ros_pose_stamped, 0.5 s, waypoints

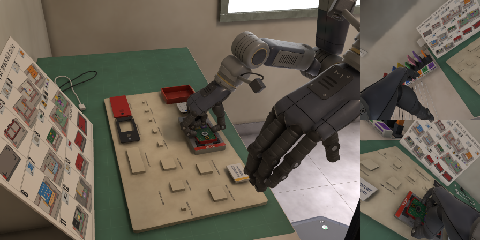R 460 -126 825, -1 0 -100, 100 2 -1, 23, tips 16 20 107, 16 73 107, 6 43 68, -9 40 60, -21 40 55. L 477 260 1049, 0 0 -100, -100 0 0, 96, tips 15 12 123, 21 -106 124, 4 -106 125, -13 -107 122, -28 -104 102. Base. Camera 720 571 1350, -23 -81 -54, -96 27 0
right_pose: {position: {x: 0.4601, y: -0.1260, z: 0.8252}, orientation: {x: -0.700, y: -0.714, z: 0.004, w: 0.003}}
right_gripper: {position: 0.0232}
right_thumb: {thumb_x: 0.0162, thumb_y: 0.0202, thumb_z: 0.1065}
right_index: {index_x: 0.0165, index_y: 0.0734, index_z: 0.1075}
right_middle: {middle_x: 0.0061, middle_y: 0.0433, middle_z: 0.0680}
right_ring: {ring_x: -0.0095, ring_y: 0.0404, ring_z: 0.0604}
right_little: {little_x: -0.0212, little_y: 0.0397, little_z: 0.0549}
left_pose: {position: {x: 0.4773, y: 0.2605, z: 1.0492}, orientation: {x: 0.708, y: -0.707, z: 0.000, w: 0.002}}
left_gripper: {position: 0.0960}
left_thumb: {thumb_x: 0.0150, thumb_y: 0.0120, thumb_z: 0.1231}
left_index: {index_x: 0.0211, index_y: -0.1057, index_z: 0.1242}
left_middle: {middle_x: 0.0040, middle_y: -0.1062, middle_z: 0.1253}
left_ring: {ring_x: -0.0126, ring_y: -0.1069, ring_z: 0.1215}
left_little: {little_x: -0.0282, little_y: -0.1044, little_z: 0.1022}
base: {forward: 0.0000, left: 0.0000, turn_left: 0.000}

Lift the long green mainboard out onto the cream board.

right_pose: {position: {x: 0.4598, y: -0.1261, z: 0.8322}, orientation: {x: -0.703, y: -0.711, z: 0.005, w: 0.003}}
right_gripper: {position: 0.0195}
right_thumb: {thumb_x: 0.0162, thumb_y: 0.0227, thumb_z: 0.1054}
right_index: {index_x: 0.0166, index_y: 0.0704, index_z: 0.1067}
right_middle: {middle_x: 0.0061, middle_y: 0.0444, middle_z: 0.0658}
right_ring: {ring_x: -0.0105, ring_y: 0.0413, ring_z: 0.0593}
right_little: {little_x: -0.0209, little_y: 0.0396, little_z: 0.0549}
left_pose: {position: {x: 0.4775, y: 0.2597, z: 1.0493}, orientation: {x: 0.707, y: -0.707, z: -0.001, w: 0.000}}
base: {forward: -0.0003, left: -0.0003, turn_left: 0.000}
